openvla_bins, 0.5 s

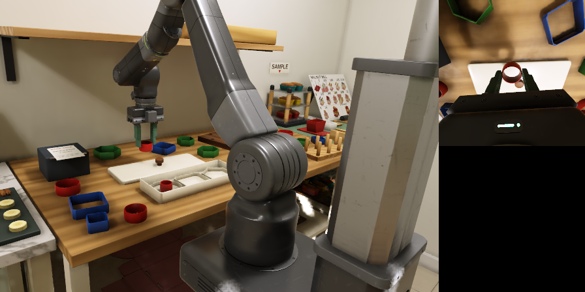R -247 -13 1088, -6 95 30, 75 -15 64, 44. Base. Camera 1270, 6 -95 -30

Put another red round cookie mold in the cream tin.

171 144 44 128 128 128 92 128 128 128
